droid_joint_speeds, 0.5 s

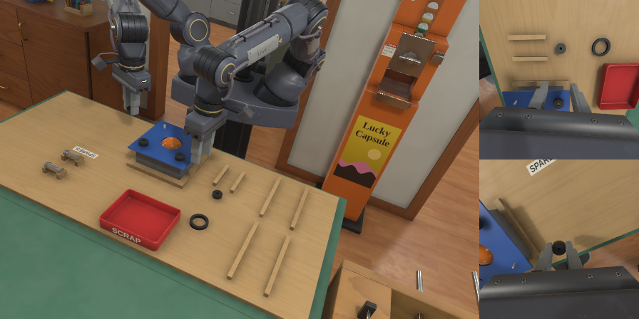R joints 43 37 57 106 -55 69 -109, 440 -248 98, 0 0 -100, -55 -84 0, 23. L joints -22 61 3 53 -21 76 -77, 596 -5 120, 0 0 -100, 95 -30 0, 40. Torso joints 538. Base. Camera 1283 116 634, -81 -3 -59, -17 97 18

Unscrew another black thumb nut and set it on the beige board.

[0.00, 0.22, -0.22, 0.08, -0.29, -0.24, 0.35, 1.00, 0.03, 0.08, 0.35, -0.06, -0.29, 0.09, -1.69, 0.64, -0.001, 0.000, 0.000, 0.000]
